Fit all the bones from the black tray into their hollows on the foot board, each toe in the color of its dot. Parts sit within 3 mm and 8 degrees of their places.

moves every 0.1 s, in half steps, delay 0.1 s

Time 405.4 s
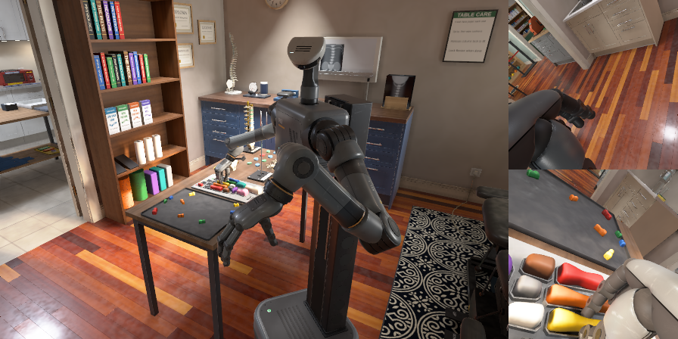C523 R453700669497600497418496443000t516534623i524556625m506545564r486542557e537609647 L498609394501600500595499531096t517513622i529394623m506393625r482393621e583620423

Rt500498500i500501500
R500500500t500497500i500502499
R500494500t501497500
R500486500i500501500
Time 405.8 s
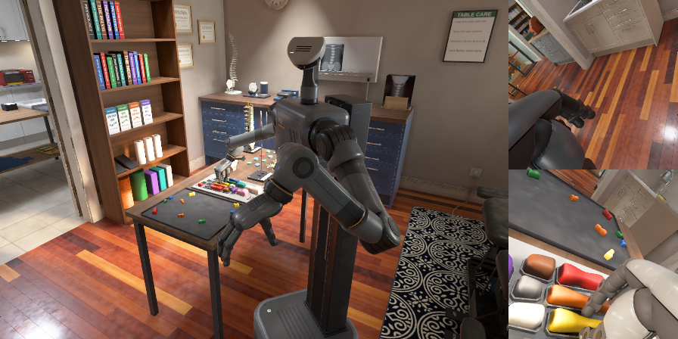C523 R453700669497600497418496443004t516531623i525558624m506545564r486542557e537608647 L498609394501600500595499531096t517513622i529394623m506393625r482393621e583620423

R500478500i500502500m500499502r500499502e507482508
R501478498t500501501i500502501m500499506r500499505e506480510
R501486498i500502500m500500506r500499505
Rt500500501m500500506r500499506
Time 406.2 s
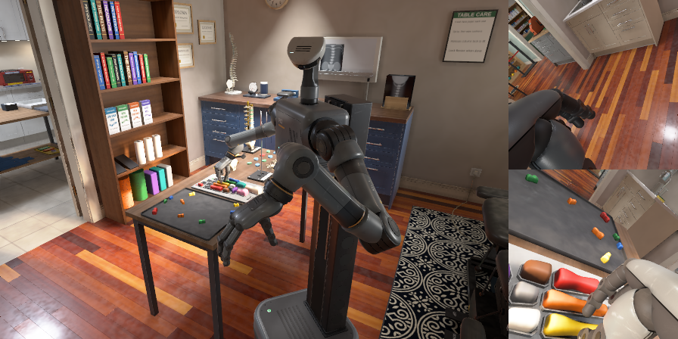C523 R453696669497600497418496443005t517531623i525561625m506544567r487541560e538605648 L498609394501600500595499531096t517513622i529394623m506393625r482393621e583620423

Ri500501500m500500505r500499505
Rm500499504
R498498499t500498500i500503501m500500503r500500502
R495490496500502500500t500494499i500506500
